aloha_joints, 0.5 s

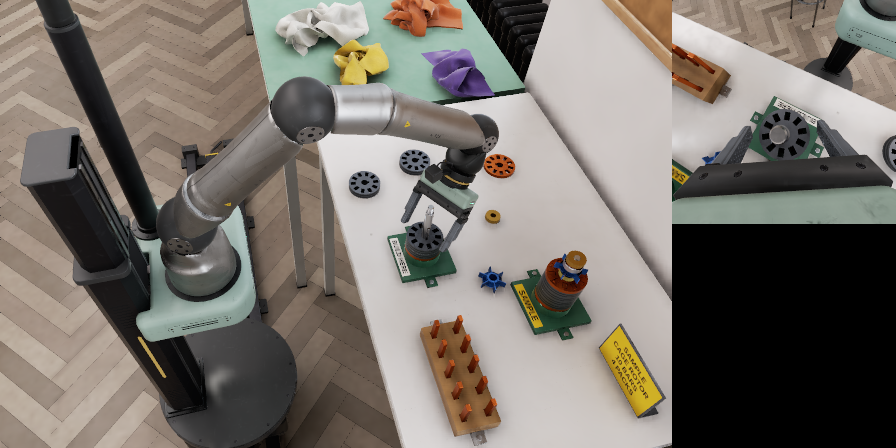R joints 19 34 23 89 -26 88 -20, 507 -90 90, -43 -26 -86, -52 86 0, 92. Torso joints 439. Base. Camera 176 -701 976, 14 60 -79, 97 -23 0
[0.334, 0.601, 0.398, 1.551, -0.460, 1.530, -0.351, 0.84, 0.439, 0.000, 0.000, 0.000]

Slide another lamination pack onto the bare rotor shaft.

[0.296, 0.479, 0.466, 1.485, -0.396, 1.727, -0.326, 0.84, 0.440, 0.000, 0.000, 0.000]
